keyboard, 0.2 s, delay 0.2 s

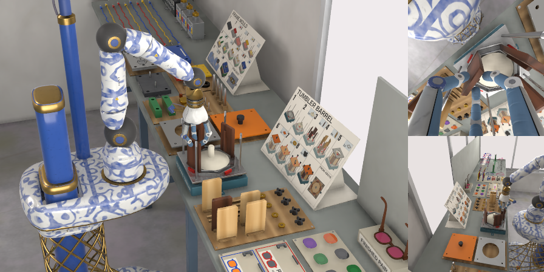R -28 1169 1839, 1 100 -1, 76 0 64, 29, tips 0 -22 146, 19 11 147, -19 11 146. Base. Camera 1349, 0 53 85, 100 0 0

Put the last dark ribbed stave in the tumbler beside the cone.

> d2 r32 s7 q2 z5
